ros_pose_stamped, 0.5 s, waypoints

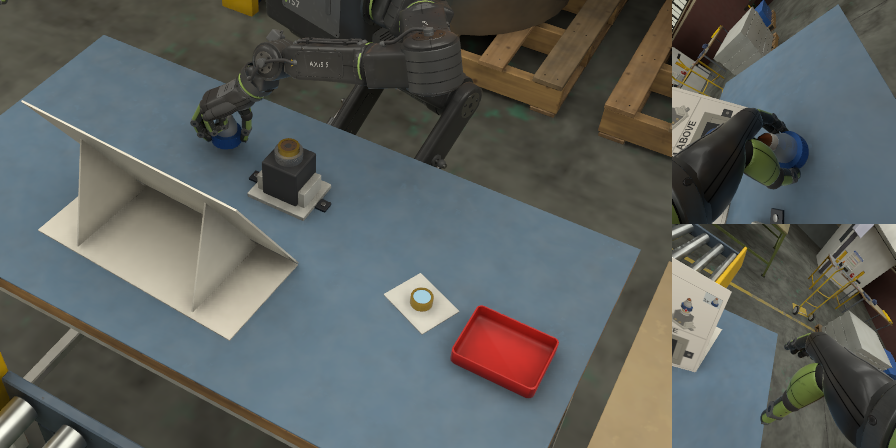R 582 -179 1191, 0 0 -100, 100 0 0, 96, tips 15 -12 123, 21 106 124, 4 106 125, -13 107 122, -28 104 102. L 395 72 898, 1 1 -100, -61 79 0, 51, tips 15 -13 125, 24 -80 125, 6 -78 125, -10 -43 56, -22 -42 51. Base. Camera 1202 1122 2069, -50 -46 -73, -70 71 2
right_pose: {position: {x: 0.5815, y: -0.1795, z: 1.1911}, orientation: {x: -0.708, y: -0.707, z: 0.001, w: 0.001}}
right_gripper: {position: 0.0960}
right_thumb: {thumb_x: 0.0149, thumb_y: -0.0120, thumb_z: 0.1231}
right_index: {index_x: 0.0211, index_y: 0.1056, index_z: 0.1242}
right_middle: {middle_x: 0.0039, middle_y: 0.1063, middle_z: 0.1253}
right_ring: {ring_x: -0.0125, ring_y: 0.1067, ring_z: 0.1216}
right_little: {little_x: -0.0282, little_y: 0.1043, little_z: 0.1022}
left_pose: {position: {x: 0.3948, y: 0.0723, z: 0.8980}, orientation: {x: -0.321, y: 0.947, z: 0.001, w: 0.005}}
left_gripper: {position: 0.0512}
left_thumb: {thumb_x: 0.0153, thumb_y: -0.0126, thumb_z: 0.1246}
left_index: {index_x: 0.0236, index_y: -0.0800, index_z: 0.1254}
left_middle: {middle_x: 0.0064, middle_y: -0.0776, middle_z: 0.1253}
left_ring: {ring_x: -0.0104, ring_y: -0.0427, ring_z: 0.0560}
left_little: {little_x: -0.0219, little_y: -0.0417, little_z: 0.0509}
base: {forward: 0.0000, left: 0.0000, turn_left: 0.000}

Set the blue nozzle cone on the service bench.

right_pose: {position: {x: 0.5811, y: -0.1795, z: 1.1914}, orientation: {x: -0.708, y: -0.707, z: 0.001, w: 0.001}}
left_pose: {position: {x: 0.3939, y: 0.0719, z: 0.8942}, orientation: {x: -0.323, y: 0.947, z: -0.001, w: 0.003}}
left_gripper: {position: 0.0354}
left_thumb: {thumb_x: 0.0160, thumb_y: -0.0265, thumb_z: 0.1233}
left_index: {index_x: 0.0230, index_y: -0.0722, index_z: 0.1252}
left_middle: {middle_x: 0.0065, middle_y: -0.0724, middle_z: 0.1241}
left_ring: {ring_x: -0.0106, ring_y: -0.0427, ring_z: 0.0560}
left_little: {little_x: -0.0214, little_y: -0.0417, little_z: 0.0510}
base: {forward: -0.0001, left: -0.0001, turn_left: 0.000}
